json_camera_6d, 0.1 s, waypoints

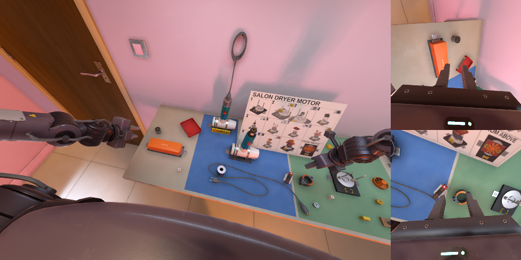R 525 156 646, 3 45 89, 98 -18 6, 44. L -266 10 646, 24 0 97, 30 -95 -7, 25. Base. Camera 756, 0 -59 -81
{"right": {"position": [0.525, 0.156, 0.646], "rotation": [-0.187, -0.876, 0.445, 0.982, -0.180, 0.057], "gripper": 0.044}, "left": {"position": [-0.266, 0.010, 0.646], "rotation": [-0.925, -0.305, 0.227, 0.296, -0.952, -0.070], "gripper": 0.025}, "base": [0.000, 0.000, 0.000]}

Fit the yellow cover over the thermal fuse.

{"right": {"position": [0.550, 0.163, 0.647], "rotation": [0.018, -0.844, 0.536, 1.000, 0.010, -0.018], "gripper": 0.044}, "left": {"position": [-0.266, 0.010, 0.647], "rotation": [-0.925, -0.305, 0.227, 0.296, -0.953, -0.071], "gripper": 0.025}, "base": [0.000, 0.000, 0.000]}
